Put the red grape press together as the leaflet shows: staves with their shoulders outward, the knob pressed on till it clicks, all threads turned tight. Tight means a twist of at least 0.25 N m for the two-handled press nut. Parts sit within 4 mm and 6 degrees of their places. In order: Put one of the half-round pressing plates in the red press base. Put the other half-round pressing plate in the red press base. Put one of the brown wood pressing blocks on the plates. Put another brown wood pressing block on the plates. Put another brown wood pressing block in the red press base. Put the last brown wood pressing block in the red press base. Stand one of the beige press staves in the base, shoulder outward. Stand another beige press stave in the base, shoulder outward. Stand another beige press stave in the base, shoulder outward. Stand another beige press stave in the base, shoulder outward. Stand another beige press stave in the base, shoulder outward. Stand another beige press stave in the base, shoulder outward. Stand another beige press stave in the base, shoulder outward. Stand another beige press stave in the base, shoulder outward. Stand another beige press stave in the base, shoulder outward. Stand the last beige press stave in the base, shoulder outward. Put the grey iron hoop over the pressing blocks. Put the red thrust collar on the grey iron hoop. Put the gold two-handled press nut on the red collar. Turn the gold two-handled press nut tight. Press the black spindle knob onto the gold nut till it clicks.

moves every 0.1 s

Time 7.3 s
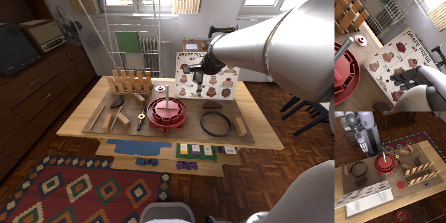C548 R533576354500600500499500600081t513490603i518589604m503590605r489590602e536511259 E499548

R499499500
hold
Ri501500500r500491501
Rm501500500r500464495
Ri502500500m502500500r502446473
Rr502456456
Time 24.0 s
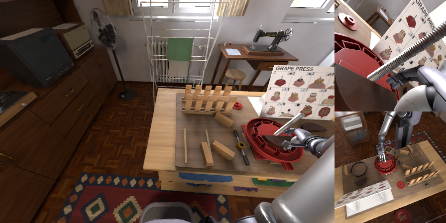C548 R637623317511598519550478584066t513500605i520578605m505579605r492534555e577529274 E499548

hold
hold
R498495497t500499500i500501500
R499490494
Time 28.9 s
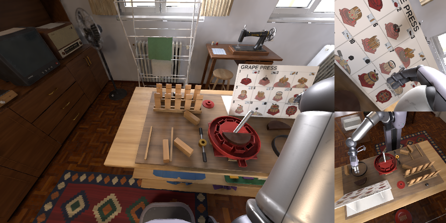C548 R649597342523597501521494598068t513499605i520579605m505579605r492534555e571535286 E499548

R519572521494493488500e523546519
R518571520494493488500e523549516
R518569518495494488500e522552513
R515561515496494489500e518550511
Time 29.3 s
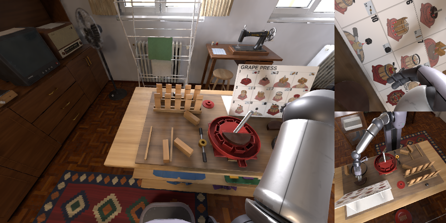C548 R655620348535593496513499599068t513499605i520579605m505579605r492534555e578551291 E499548

R512552512497495491500e515545507
R508538508
R505526505499498496500
R502514502
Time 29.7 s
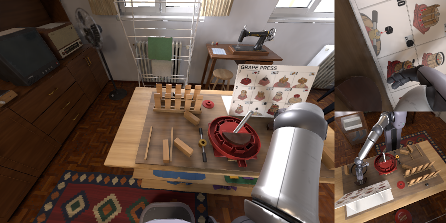C548 R659632351541591495510500599068t513499605i520579605m505579605r492534555e582563293 E499548

hold
hold
hold
hold
R496508500500499500500
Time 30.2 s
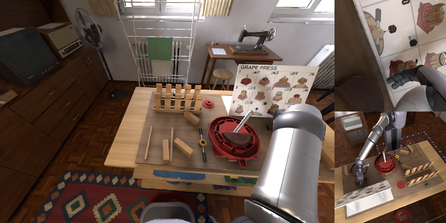C548 R659634352542591496510500600068t513499605i520579605m505579605r492534555e583565293 E499548

R494516501501498500500
R494521501
R496519501
R498512500
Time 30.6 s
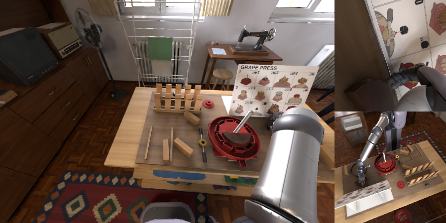C548 R658640352542591497508500600068t513499605i520579605m505579605r492534555e584567293 E499548

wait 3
R499499499
hold
Rt500505500i500495500m500495500
hold
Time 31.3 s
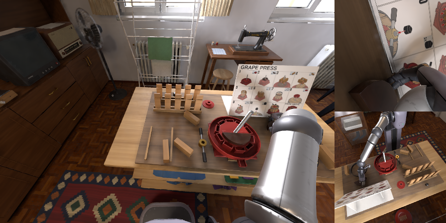C548 R657642352542591497508500600066t513500605i520578605m505578605r492534555e584568293 E499548

Ri500495500m500495500
Rt500504500i500495500m500495500
Rt500504500i500495500m500495500
Rt500504500i500495500m500495500
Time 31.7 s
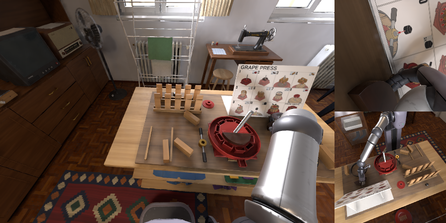C548 R657642352542591497508500600055t513505605i520571605m505573606r492534555e584568293 E499548

Rt500499500i500495500m500501500
Ri500495500m500501500
Rt500504500i500499500m500498499
Rt501515500i499496500m500493499r500500498
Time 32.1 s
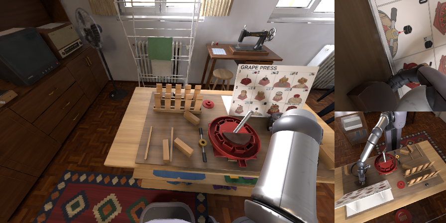C548 R657642352542591497508500600053t513504605i520568605m505572605r492534555e584568293 E499548

Rt501523498i499493499m500489498
Rt501523497i499490499m500489498r500500497
R499495500t501522497i499489499m499488498
R499487500t501522497i499488499r500500498
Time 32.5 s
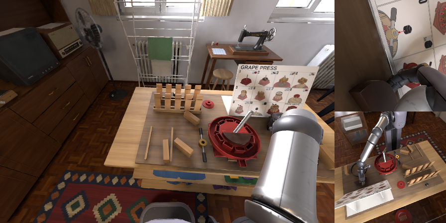C548 R657641352542591497508500600050t513507605i520568605m505572605r492534552e584568293 E499548

R499484500r500500498
Rm500488498r500500498
R498492499
R499496499r500500498
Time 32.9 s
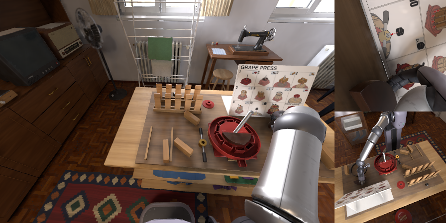C548 R657638352542591497508500600050t513507605i520568606m505571605r492534550e583566293 E499548

hold
hold
Rt500522497r500501498
hold
hold
hold
Rr500501499
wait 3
R499498498e504498497
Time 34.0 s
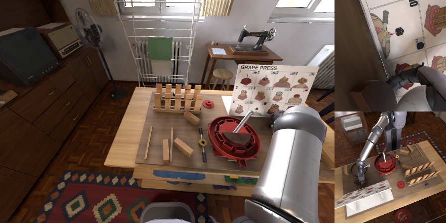C548 R657638352542591497508500600050t513507605i520568606m505571605r492536546e583565293 E499548

Re510495492
Re511494490
Re511495490
hold
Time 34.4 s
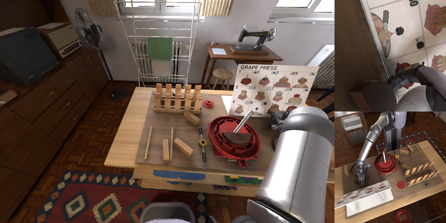C548 R657637352542591497508500600050t513507605i520568606m505571605r492536546e586563291 E499548

hold
hold
hold
hold
R491491502499501500500
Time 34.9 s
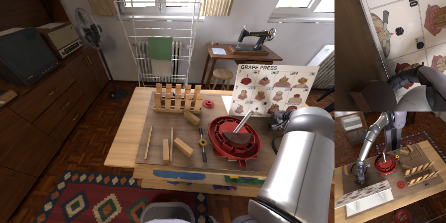C548 R657637352542591497508500600050t513507605i520568606m505571605r492536546e587563290 E499548

R480483504497502501500
R461474508495503501500
R445468510493505501500
R432466511493506500500
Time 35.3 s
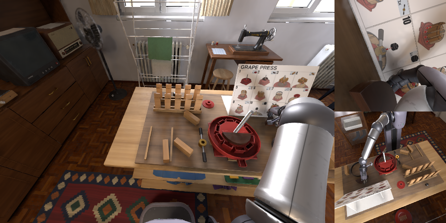C548 R648631354541591492510504599050t513507605i520568606m505571605r492536546e578555293 E499548

R424467510493507500500
R419470507494507499500e416472516
R417473504495506498500e412480511
R415476500497505497500e411484503
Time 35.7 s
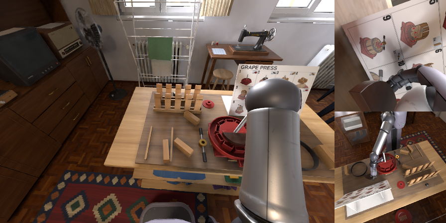C548 R624622357541590483517510598050t513507605i520568606m505571605r492536546e553545299 E499548

R415480495499504497500
R416485487502503497500
R421491478504502498500t499522497e442470470
R436499467507500499500e482455461
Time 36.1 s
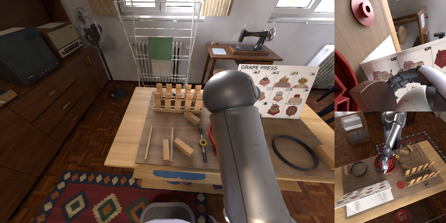C548 R598617354543589483521508597050t513507605i520568606m505571605r492536546e529538294 E499548

R453506461508498501500e526446456
R470509464507497502500e551453461
R482509473505496503500e553468470
R489505485e536484482
